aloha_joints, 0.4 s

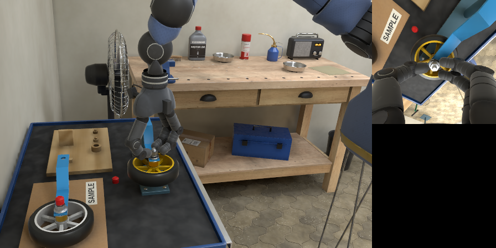R joints 123 26 -130 109 -59 21 -43, 739 -132 93, 0 0 -100, -85 -53 1, 19, tips 0 -22 159, 15 20 160, -15 20 160. Torso joints 733. Camera 910 666 531, -27 -87 -40, -96 28 5
[2.153, 0.447, -2.265, 1.898, -1.023, 0.362, -0.757, 0.13, 0.000, -0.022, 0.159, 0.015, 0.020, 0.160, -0.015, 0.020, 0.160, 0.733]

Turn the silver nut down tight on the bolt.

[2.207, 0.406, -2.352, 1.909, -0.931, 0.388, -1.528, 0.13, 0.000, -0.022, 0.159, 0.015, 0.019, 0.160, -0.015, 0.020, 0.160, 0.733]
